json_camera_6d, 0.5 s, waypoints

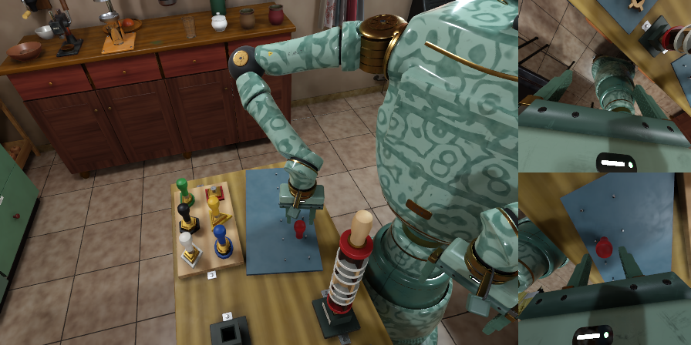R 114 130 879, 5 71 71, -99 -3 11, 50. L 358 233 574, 3 72 69, -63 -52 58, 110. Base. Camera 810, -6 -71 -70
{"right": {"position": [0.114, 0.130, 0.879], "rotation": [-0.098, 0.708, -0.700, -0.994, -0.032, 0.106], "gripper": 0.050}, "left": {"position": [0.358, 0.233, 0.574], "rotation": [-0.777, 0.451, -0.440, -0.629, -0.522, 0.576], "gripper": 0.110}, "base": [0.000, 0.000, 0.000]}

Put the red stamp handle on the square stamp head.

{"right": {"position": [0.117, 0.157, 0.906], "rotation": [-0.098, 0.708, -0.699, -0.994, -0.032, 0.107], "gripper": 0.050}, "left": {"position": [0.358, 0.233, 0.574], "rotation": [-0.777, 0.451, -0.440, -0.629, -0.522, 0.576], "gripper": 0.110}, "base": [0.000, 0.000, 0.000]}
